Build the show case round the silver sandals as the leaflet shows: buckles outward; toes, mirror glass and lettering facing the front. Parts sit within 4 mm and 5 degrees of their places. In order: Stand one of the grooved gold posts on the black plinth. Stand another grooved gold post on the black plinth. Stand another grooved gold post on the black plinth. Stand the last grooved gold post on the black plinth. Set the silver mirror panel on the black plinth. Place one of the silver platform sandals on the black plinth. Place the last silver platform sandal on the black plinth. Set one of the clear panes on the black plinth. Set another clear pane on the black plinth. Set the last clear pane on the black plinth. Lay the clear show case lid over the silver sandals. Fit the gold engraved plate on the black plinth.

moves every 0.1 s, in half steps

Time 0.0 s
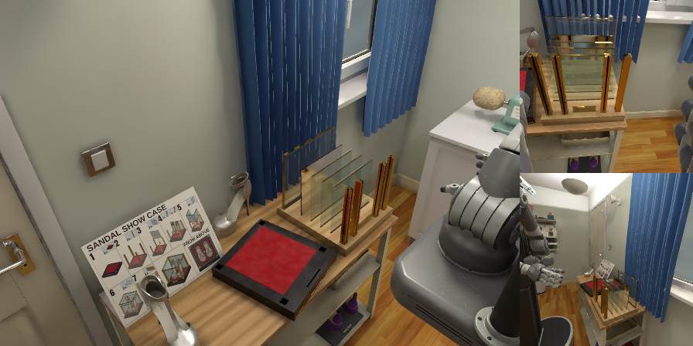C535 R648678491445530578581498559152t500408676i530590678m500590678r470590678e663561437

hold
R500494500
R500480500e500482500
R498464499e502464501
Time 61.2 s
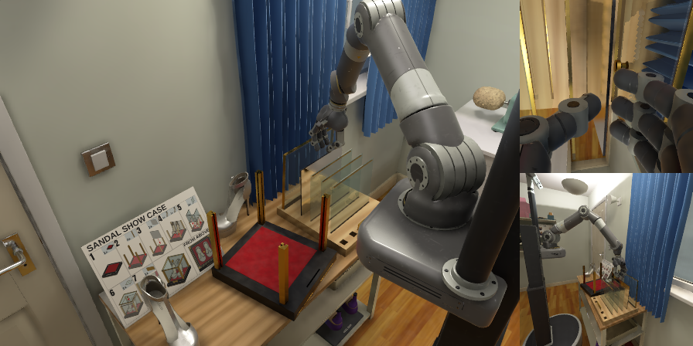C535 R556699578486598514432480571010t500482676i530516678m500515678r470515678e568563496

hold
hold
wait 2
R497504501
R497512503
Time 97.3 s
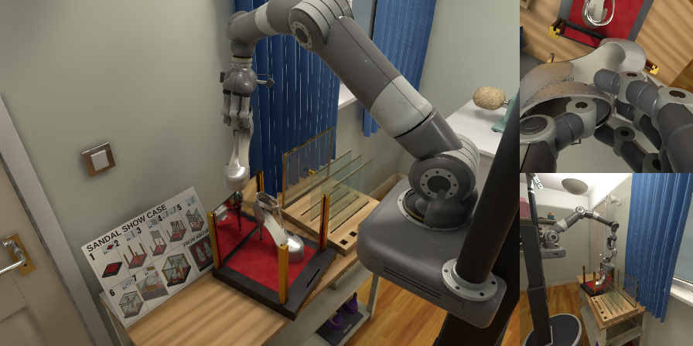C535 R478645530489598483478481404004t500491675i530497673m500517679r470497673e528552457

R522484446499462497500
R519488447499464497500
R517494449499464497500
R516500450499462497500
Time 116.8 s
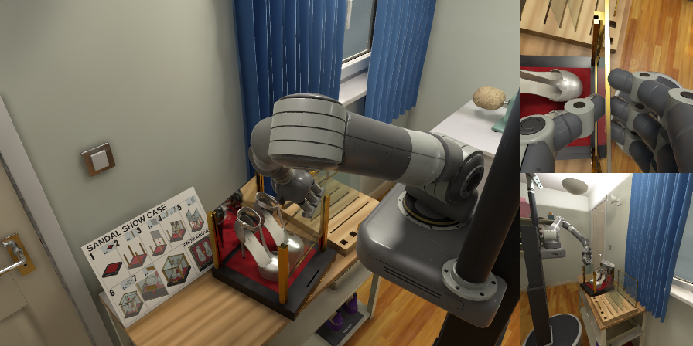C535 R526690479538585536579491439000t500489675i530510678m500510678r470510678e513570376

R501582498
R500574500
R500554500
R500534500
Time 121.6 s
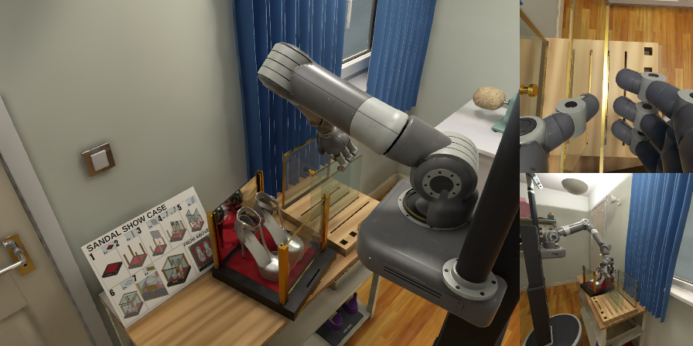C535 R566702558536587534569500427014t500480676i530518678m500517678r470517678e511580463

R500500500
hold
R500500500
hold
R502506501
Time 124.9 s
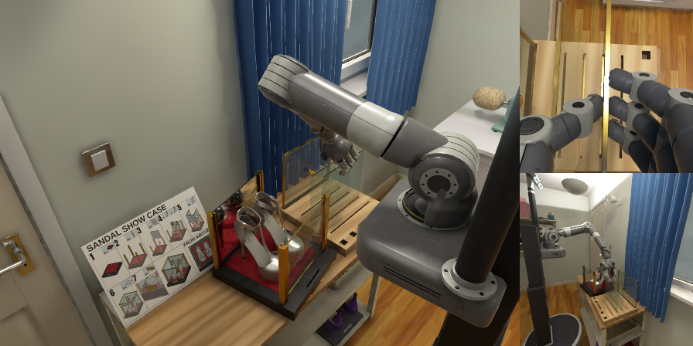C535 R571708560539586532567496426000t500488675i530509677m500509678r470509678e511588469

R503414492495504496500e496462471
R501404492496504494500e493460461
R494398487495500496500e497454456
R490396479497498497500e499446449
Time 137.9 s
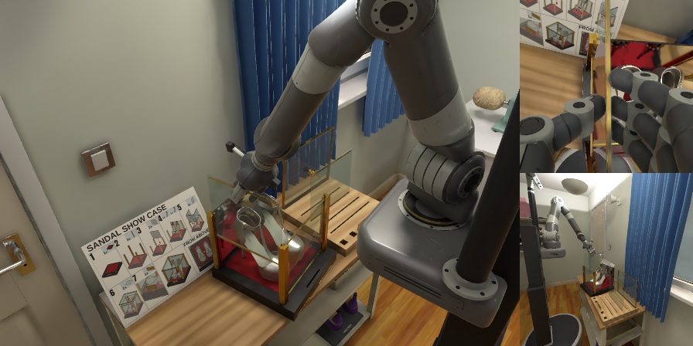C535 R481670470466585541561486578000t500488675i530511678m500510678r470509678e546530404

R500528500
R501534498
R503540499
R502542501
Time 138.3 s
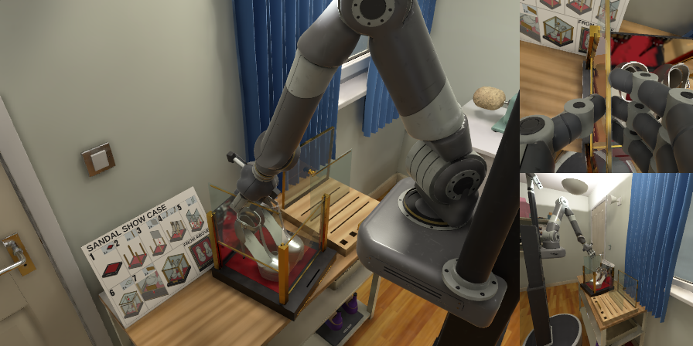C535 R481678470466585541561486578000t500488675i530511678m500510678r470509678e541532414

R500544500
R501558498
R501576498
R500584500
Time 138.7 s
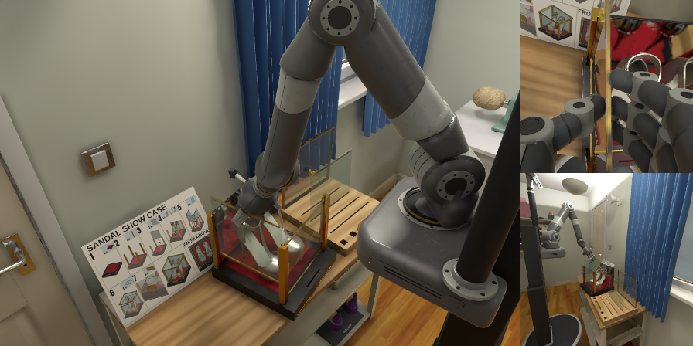C535 R481692470467585541561486578000t500488675i530511678m500510678r470509678e529539423

R500580500
R503562499
R503540499
R502522501
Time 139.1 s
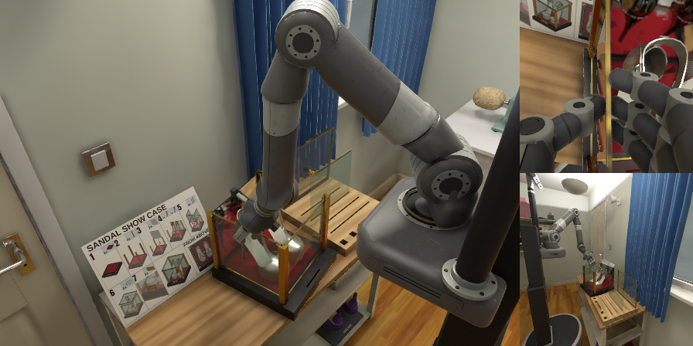C535 R481706470466585541561486578000t500488675i530511678m500510678r470509678e518550430

R502510501
hold
hold
R502500501t500516492i500491496m500491496r500490496
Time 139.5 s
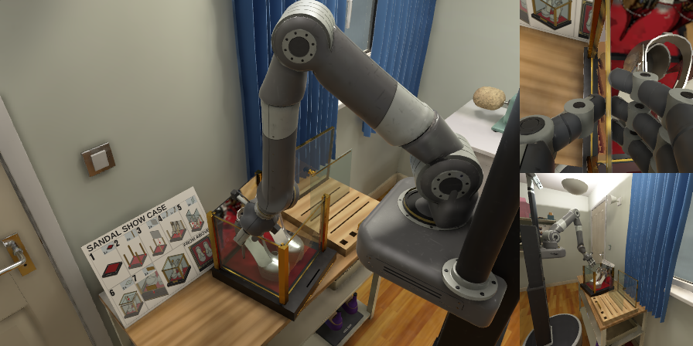C535 R481708470466585541561486578000t500488675i530511678m500510678r470509678e517551431

Rt500507497i500496498m500496498r500496498
Rt500499500i500501500m500501500r500501500
Rt500498500i500502500m500502500r500502500
Rt500497500i500503500m500503500r500503500
Rt500496500i500504500m500504500r500504500
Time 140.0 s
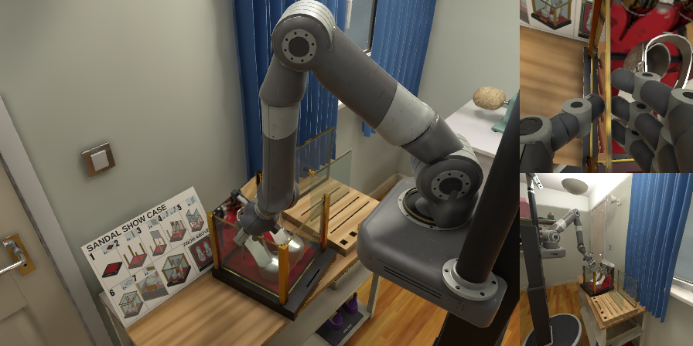C535 R481708470466585541561486578003t500486675i530513678m500512678r470511678e517552431

Rt500494500i500505500m500505500r500506500
Rm500504500r500505500
Rt500497501i500502500
hold
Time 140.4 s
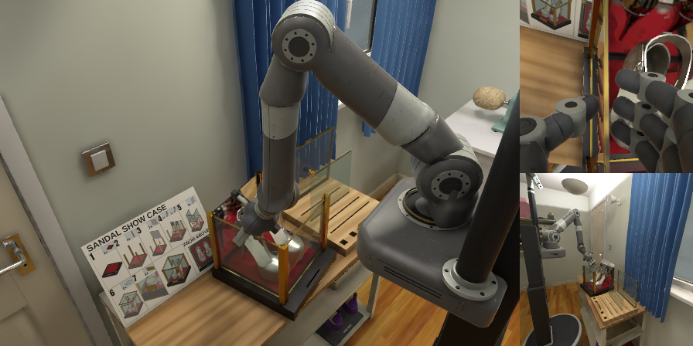C535 R481708470466585541561486578014t500480676i530518678m500517678r470517678e517552431

Rm500501500
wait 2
R501492498
R501482498
R503460497
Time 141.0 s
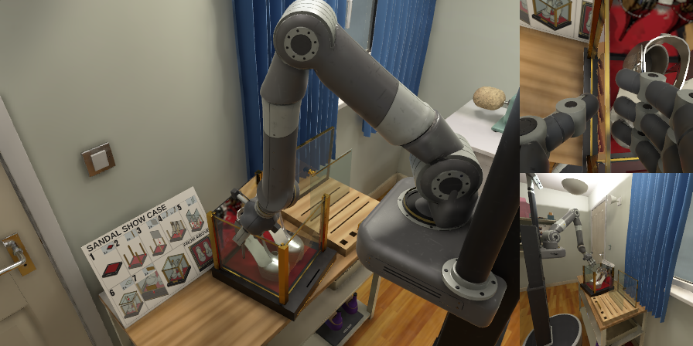C535 R481706470466585541561486578015t500480676i530518678m500518678r470517678e518550430

R507440498498502499500
R512436513496506501500
R517442534494508500500
R524456564490514498500
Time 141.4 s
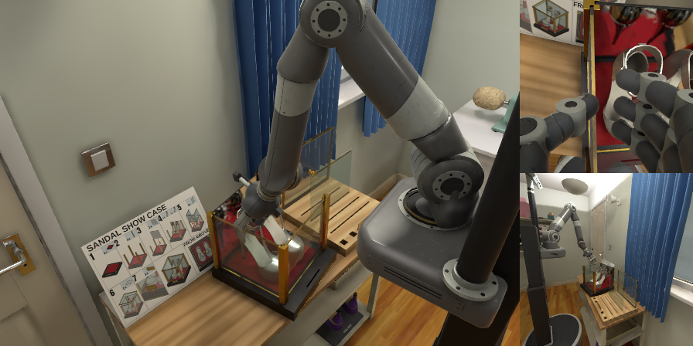C535 R484692473467586540563489577015t500480676i530518678m500518678r470517678e530539428

R531468586485522499500e550476550
R536474594483526500500e545482557
R542476596483528500500
R547476594485530499500
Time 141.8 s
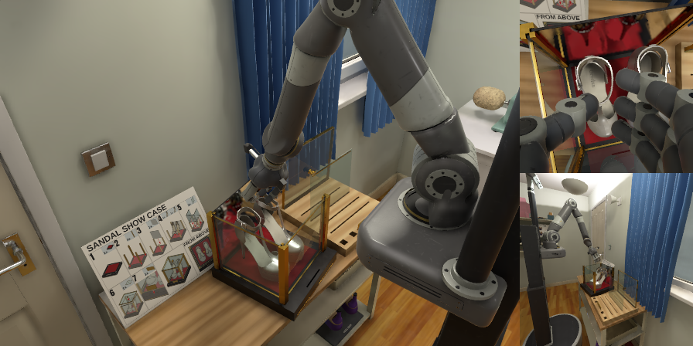C535 R492686493475590535577497564015t500480676i530518678m500518678r470517678e540535438

R548476590488530498500
R553476589488532498500
R556478586488532498500
R560482579491534497500
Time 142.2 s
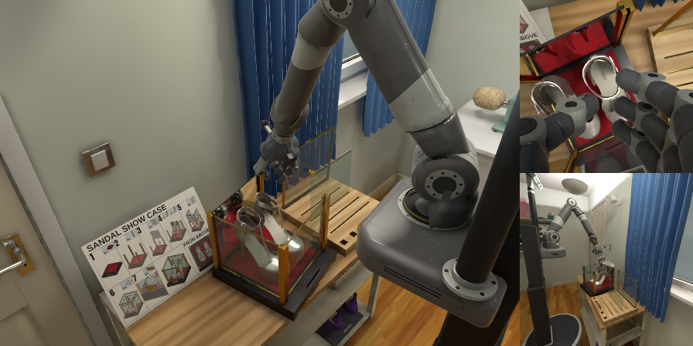C535 R504681513483594530590502544015t500480676i530518678m500518678r470517678e540535440

R564484575493536495500
R562486569496536494500
R565490566496536494500
R565494562498536495500
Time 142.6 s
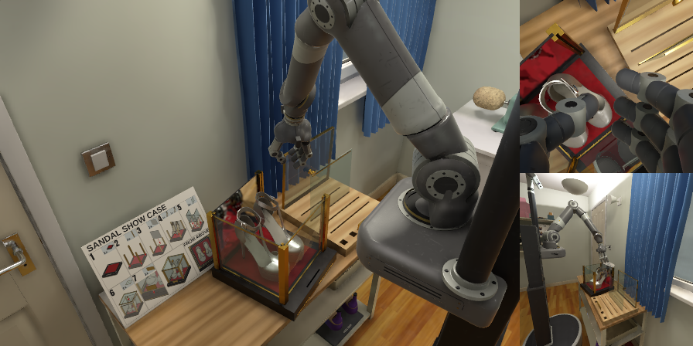C535 R519678529495596528599500517015t500480676i530518678m500518678r470517678e534540443

R564498557500536494500
R562504552502536494500
R561508550504536495500
R559514547506536494500
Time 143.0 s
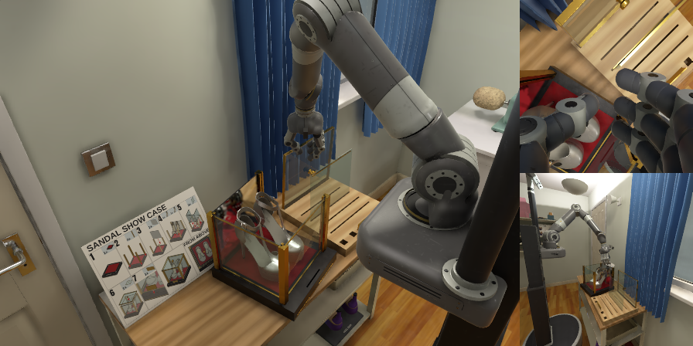C535 R533679541506596529599497489015t500480676i530518678m500518678r470517678e528546448

R556520546508534495500
R552524544508534495500
R550528544510536495500
R546536542512534496500
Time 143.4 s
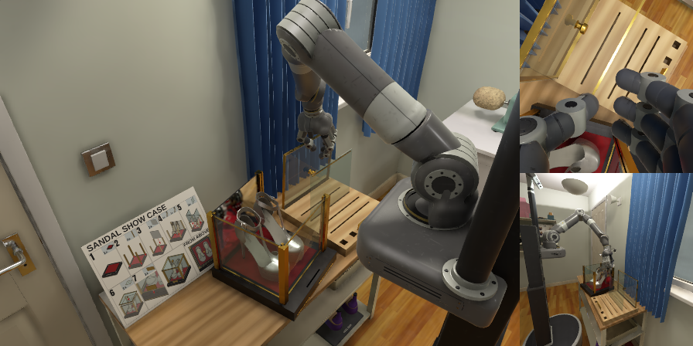C535 R546684551518593531592495462015t500480676i530518678m500518678r470517678e520557454

R542542543512534496500
R537546543513534494500
R533550544515532495500
R525550541514530497500
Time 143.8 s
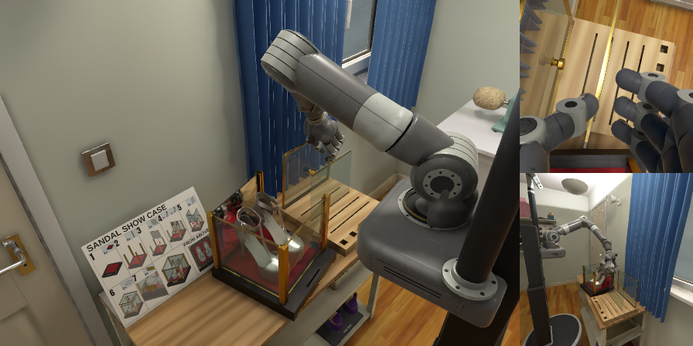C535 R554694561530590533579496439015t500480676i530518678m500518678r470517678e512575461

R521546535514526497500
R515532524510516497500
R506518513506508500500
hold
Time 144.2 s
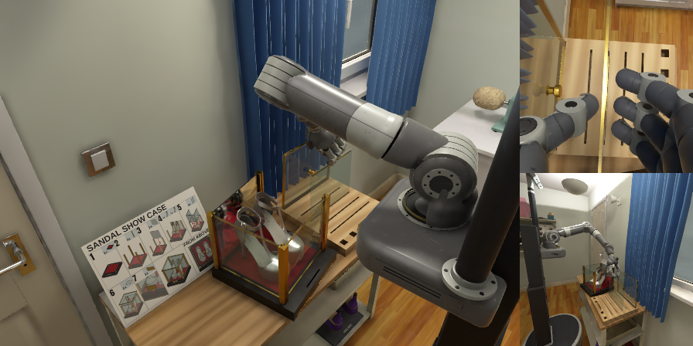C535 R558702567536587534569500428015t500480676i530518678m500518678r470517678e508587464

hold
hold
R500500500
hold
R502506501
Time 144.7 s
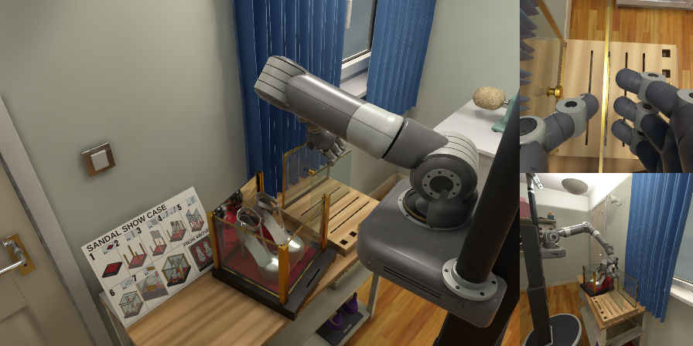C535 R558702567536587535569501428015t500480676i530518678m500518678r470517678e508587464

R503514503
R505526508
R509536512
R509538512
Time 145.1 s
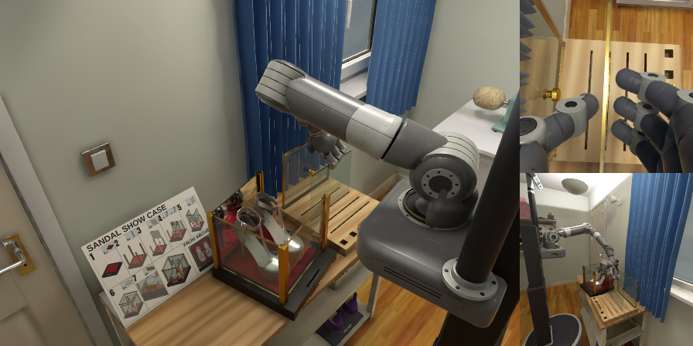C535 R559706568536587535569500428015t500480676i530518678m500518678r470517678e509591467

R510536508
R508534507500500500500
R508532507
R504520506
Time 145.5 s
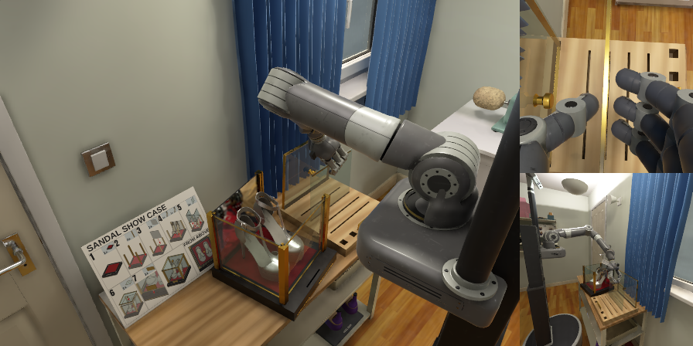C535 R561715570536587534569500428015t500480676i530518678m500518678r470517678e510597471

R501508503t500505500i500495500m500496500r500495500
R503504499t500506500m500495500
Rt500506500i500494500m500495500r500494500
Rt500506500i500494500m500495500r500494500
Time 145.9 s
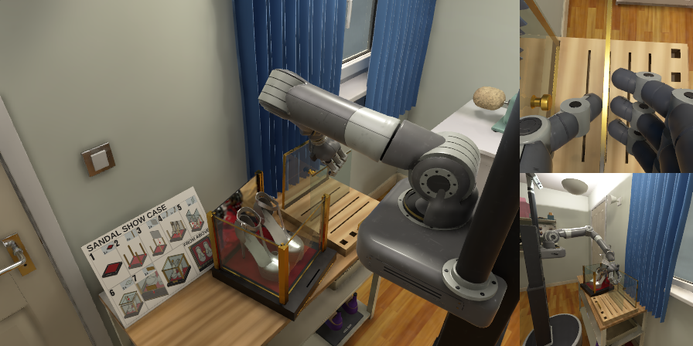C535 R562716571536587535569500428006t500485676i530513678m500514678r470513678e510597472

Rt500506500i500494500m500495500r500494500
R500500500t500501500m500495500r500499500
Rt500505497i500497498m500498499r500496498
Rt500514493i500494496m500495497r500492496
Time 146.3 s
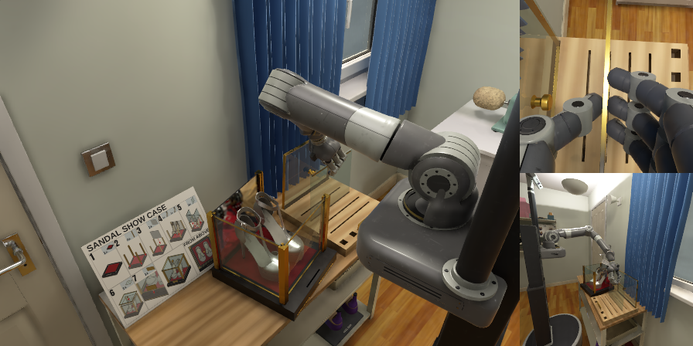C535 R561716571536587535569500428001t500486677i530509679m500510679r470511679e510597472

Rt500522489i500490495m500491495r500488495
Rt500523488i500489495m500490495
Rt500522489r500488495
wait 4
R498498499
hold
hold
hold
R500496500
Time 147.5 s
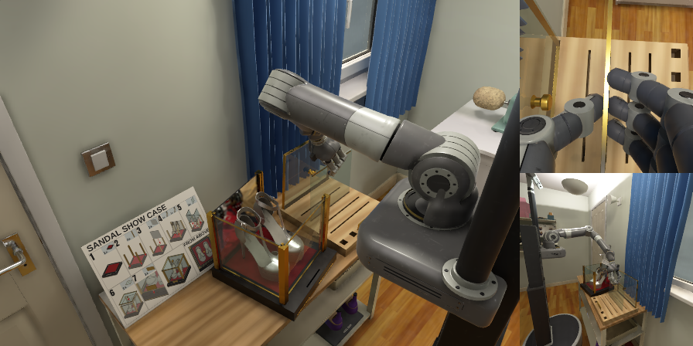C535 R561717571536587534569500428000t500488676i530509678m500510677r470510678e510597472

R501492498
R501482496499502497500
R504468495497504497500
R505448493495504496500
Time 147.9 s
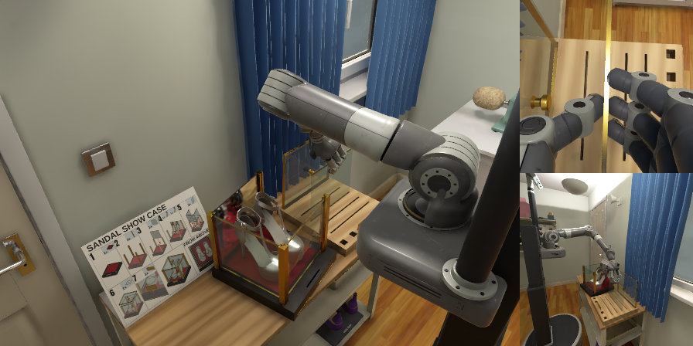C535 R562713570538587533568498427000t500488676i530509678m500510677r470510678e510596470

R503432492494504494500e498466482
R502420494496502494500e499462480
R500416494495496496500e500456477
R498426487495488496500e503448474
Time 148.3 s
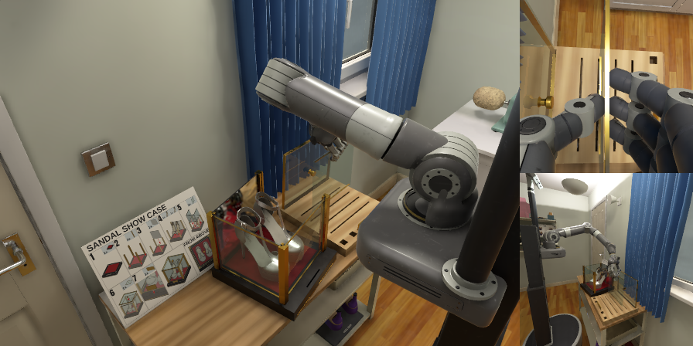C535 R562696568541586530568493427000t500488676i530509678m500510678r470510678e509587466

R498438482497480497500
R497450478499472497500
R497458473501466498500
R496464469500464500500
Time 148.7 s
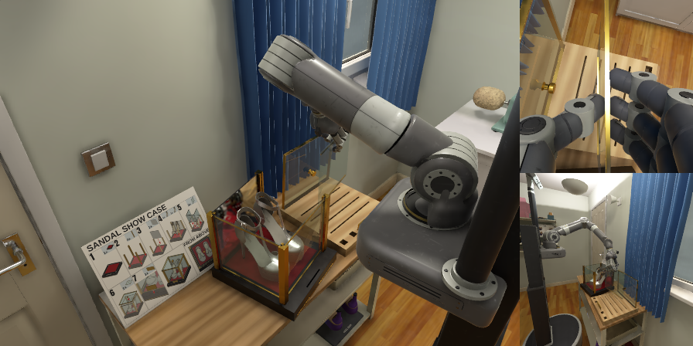C535 R561685564535586537581491443000t500488676i530509678m500510678r470510678e512572459

R498466470500464500500
R500468470500464500500
R500468470498464499500
R501466468498464499500t500520490m500490496r500487494
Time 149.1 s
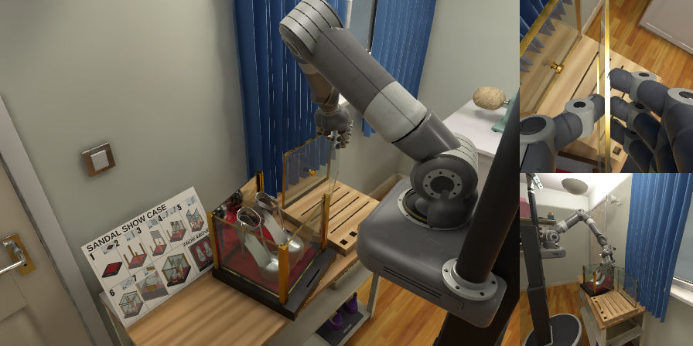C535 R561678557524586545594491468000t500488676i530509678m500510678r470510678e525553454

R500466466500464500500
R500466466500464500500
R499468468499464502500
R497468467497464501500
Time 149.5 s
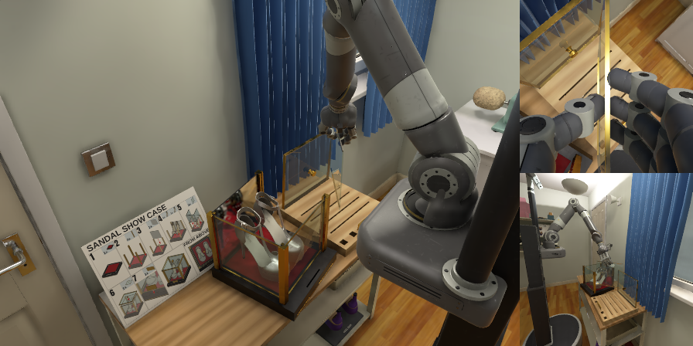C535 R560671550510586550599491496000t500488676i530510678m500510678r470510678e546536452

R495466466498464499500
R490464464500462500500
R486464463499462502500
R481462463499464502500
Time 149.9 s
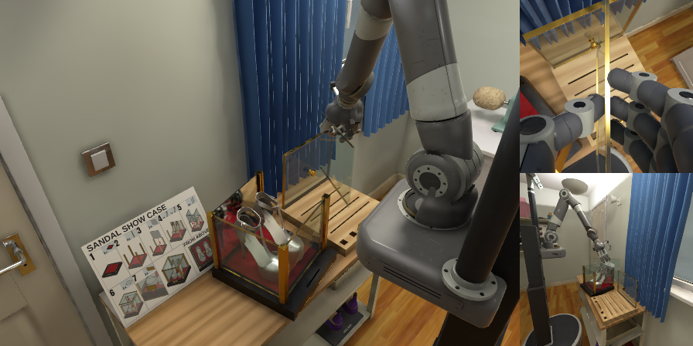C535 R558663542496586551596490525000t500488676i530510678m500510678r470510678e568526446

R475460463500464500500e564476459
R463458461500464500500e548482456
R451458459497464501500e538486454
R442456460497464501500
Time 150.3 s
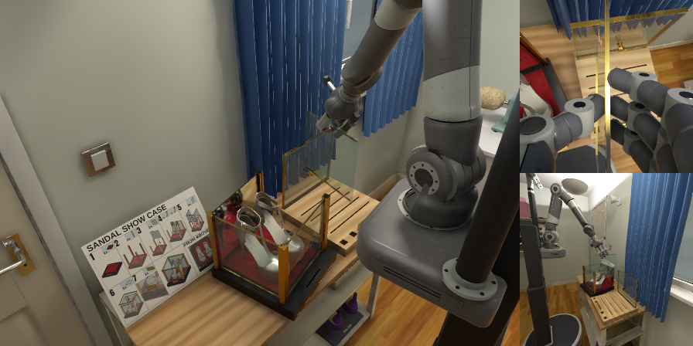C535 R550654534482586548586490550000t500488676i530510678m500510678r470510678e579522436

R431456462497466501500
R419456464499468502500
R412456466500472500500
R410460472498476499500
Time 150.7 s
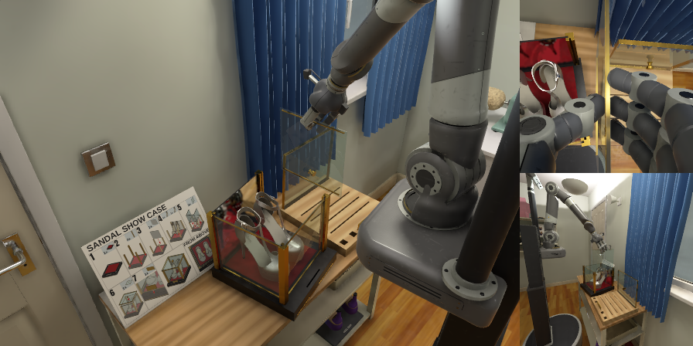C535 R532645525471586542571490570000t500488676i530510678m500510678r470510678e582520428

R417466476497482501500
R433478484499486502500
R455490490500490500500
R477500494
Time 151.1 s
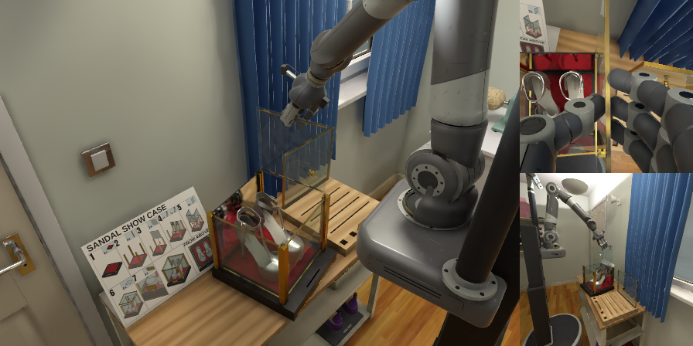C535 R517640521467586538563490577000t500488676i530510678m500510678r470510678e581520428

R491508497
R498510499
R500508500501498503500
R501506498
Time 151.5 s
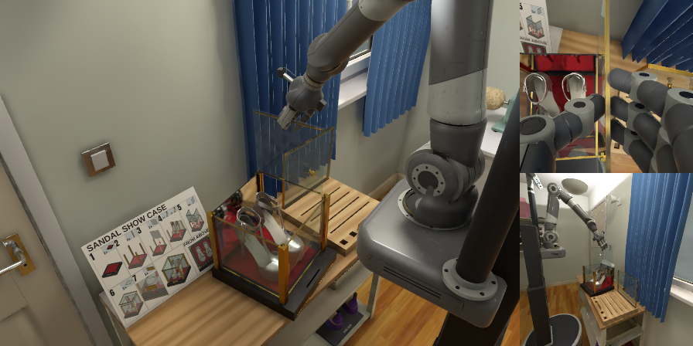C535 R516642521466586538562490578000t500488676i530510678m500510678r470510678e579520429

R503502499500500500500
hold
hold
R502498501
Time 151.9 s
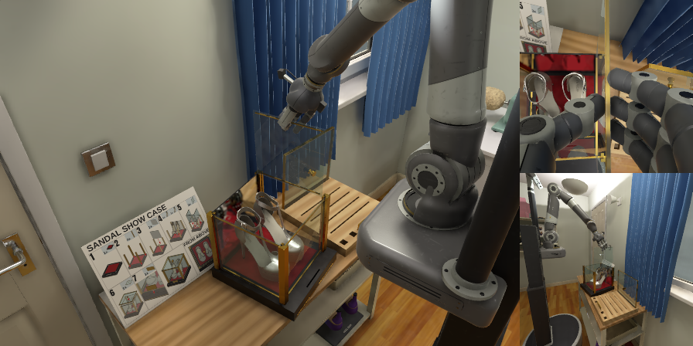C535 R516643521466586538562490578000t500488676i530510678m500510678r470510678e579520430

R503498503
R507498509
R510500512
R512502515502498501500
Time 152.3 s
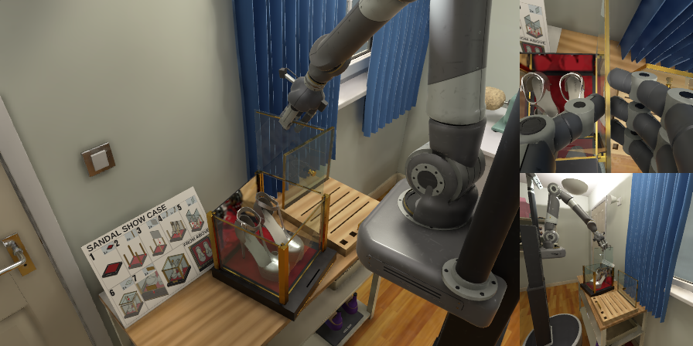C535 R517643523466586538562490578000t500488676i530510678m500510678r470510678e579521430

R512502515
R509504510
R505508504
R502512501
